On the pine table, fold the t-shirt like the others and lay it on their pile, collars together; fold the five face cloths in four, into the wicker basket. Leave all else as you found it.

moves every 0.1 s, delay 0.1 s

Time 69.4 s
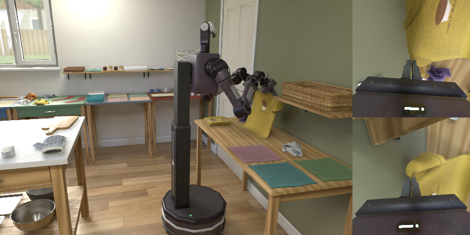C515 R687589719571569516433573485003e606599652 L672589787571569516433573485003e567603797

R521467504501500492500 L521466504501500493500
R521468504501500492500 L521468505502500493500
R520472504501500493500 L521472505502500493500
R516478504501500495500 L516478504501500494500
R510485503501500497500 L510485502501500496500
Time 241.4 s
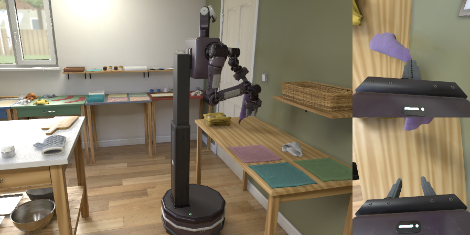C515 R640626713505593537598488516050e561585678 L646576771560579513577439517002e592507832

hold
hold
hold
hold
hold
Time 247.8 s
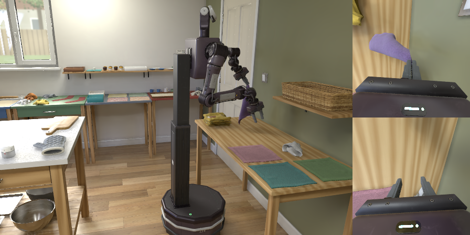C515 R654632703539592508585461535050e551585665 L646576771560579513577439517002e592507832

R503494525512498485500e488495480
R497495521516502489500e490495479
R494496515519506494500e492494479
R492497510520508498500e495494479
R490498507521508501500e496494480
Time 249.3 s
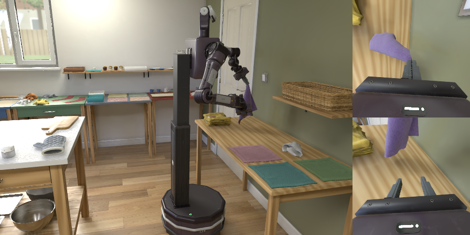C515 R637629723549561562587467463050e542574633 L646576771560579513577439517002e592507832

R480499503510502512500e502495491
R482499502509501511500e502496492
R485499501507500509500e502497494
R488499501505500507500e502498495
R491499501503500505500e502499497
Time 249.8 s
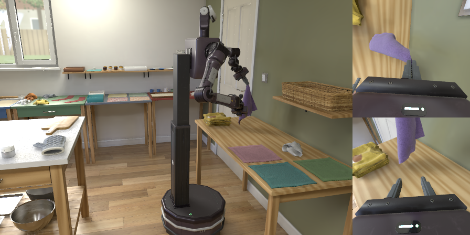C515 R627629725538558572590494457050e542571628 L646576771560579513577439517002e592507832

R494499501502500503500e502500498
hold
hold
R499499500500500500500
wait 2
L498499500501502500500
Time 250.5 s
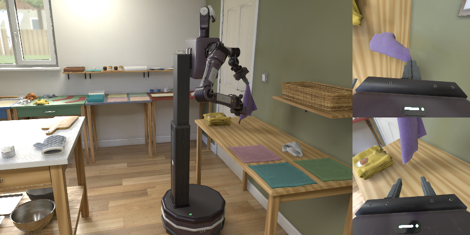C515 R624628725535557574590500457050e543570627 L646576771560579513577439517002e592507832

L499499500503504500500e499492500
L499499500505507501500e501485497
L498499499507510502500e501483496
L498499499509511502500e501485497
L499500499509512502500e501484496
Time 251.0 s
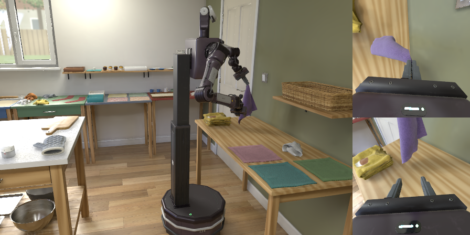C515 R624628725535557574590500457050e543570627 L646576771560579513579439502002e592501831

R499500500 L499500500509512502500e500481495
L499499500509512502500e500481494
L498499500509512502500e500483494
L498499500509512502500
L498499500509512502500
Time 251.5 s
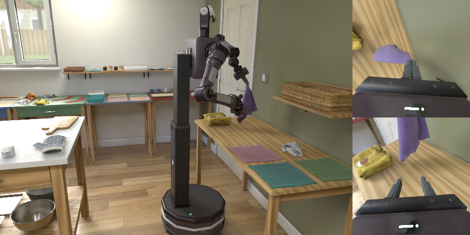C515 R624628725535557574590500457050e543570627 L646576771560579513579445473001e592492828

L499499500509512502500
L499500500509512502500
L499500500509512502500e500495498
L499499500509512502500
L498498499509512501500
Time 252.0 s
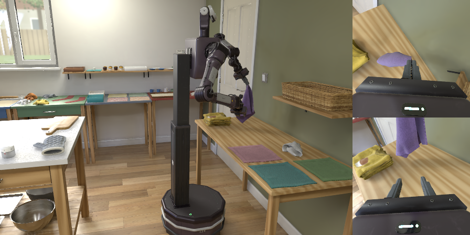C515 R624628725535557574590500457050e543570627 L646576771560579513572454447001e592489827

L498499500509512501500
L499499500509512502500
L499499500509512502500
L499499500509512502500
L499499500509512502500
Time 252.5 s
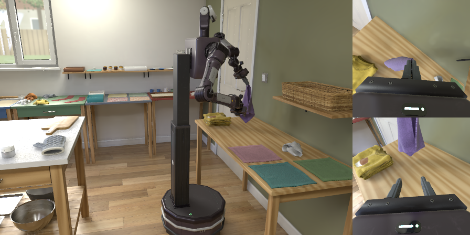C515 R624628725535557574590500457050e543570627 L646576771560579513558468425001e592488827

L499499500509512502500
L499500500509512502500
L498500500509512501500
L498499500509512501500e500494496
L499499500509512502500
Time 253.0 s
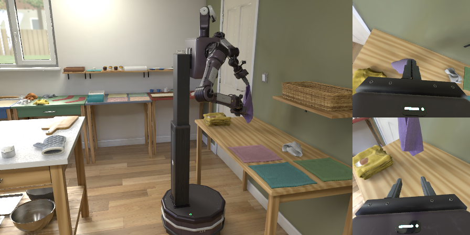C515 R624628725535557574590500457050e543570627 L646576771560579513540484410001e592487826

L499499499509511502500
L498500500508510502500e502504499
L499499500506508501500
L499499500504506501500
hold
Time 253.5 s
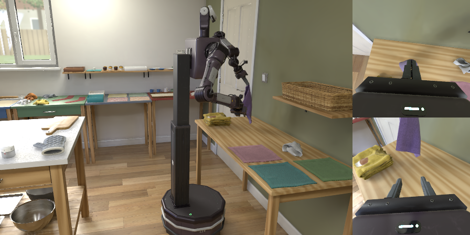C515 R624628725535557574590500457050e543570627 L646576771560579513523499403001e592486826

L498499500501501500500
hold
hold
hold
hold
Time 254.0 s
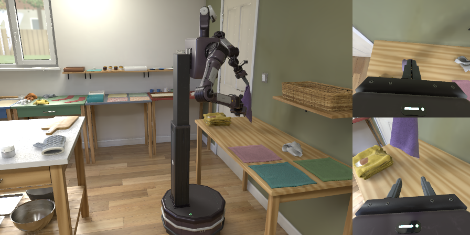C515 R624628725535557574590500457050e543570627 L646576771560579513521500402001e592485826

hold
L499500501
hold
hold
hold
